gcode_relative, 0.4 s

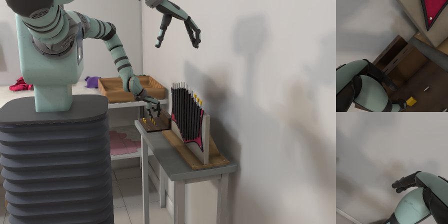R 359 -334 483, 0 0 -100, 100 0 0, 81, tips 13 -10 103, 18 89 104, 3 90 105. L 376 417 48, 9 2 -100, -98 -20 -9, 11, tips 13 -23 105, 13 -56 106, 6 -36 62. Base. Camera 201 -1249 581, 14 95 -29, 99 -15 0

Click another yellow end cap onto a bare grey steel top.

T2 G91 G1 X0.0 Y-0.5 Z-24.1 A0.0 B0.0 C0.0 S10.8
